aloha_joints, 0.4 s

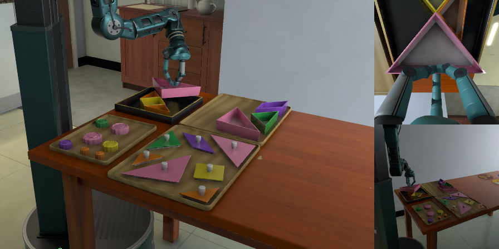R joints -35 -1 99 -43 -104 -95, 342 88 68, -6 -8 -100, -49 87 -4, 0, tips 0 -7 149, 6 3 151, -9 5 152. Torso joints 749. Base. Camera 285 -1364 530, 7 91 -40, 100 -6 4
[-0.610, -0.015, 1.732, -0.754, -1.814, -1.656, 0.00, 0.000, -0.007, 0.149, 0.006, 0.003, 0.151, -0.009, 0.005, 0.152, 0.749, 0.000, 0.000, 0.000]

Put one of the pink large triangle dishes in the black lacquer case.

[-0.603, -0.019, 1.698, -0.749, -1.783, -1.634, 0.12, 0.000, 0.008, 0.139, -0.019, -0.011, 0.131, 0.018, -0.010, 0.131, 0.749, 0.000, 0.000, 0.000]
